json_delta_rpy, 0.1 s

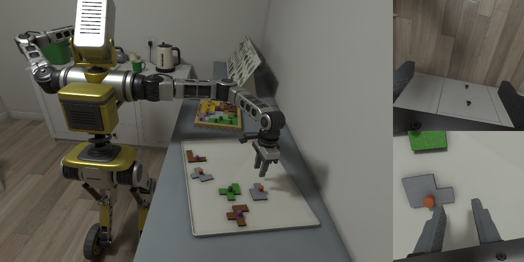R -166 -660 72, 0 1 -100, 96 27 1, 34. L 469 254 195, 0 0 -100, 0 100 0, 110. Base. Camera -833 -462 644, 84 5 -54, 9 -99 4

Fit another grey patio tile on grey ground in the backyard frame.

{"right": {"position": {"x": -12.7, "y": -2.0, "z": -3.2}, "rotation": {"roll": -0.2, "pitch": 0.0, "yaw": -0.9}}}
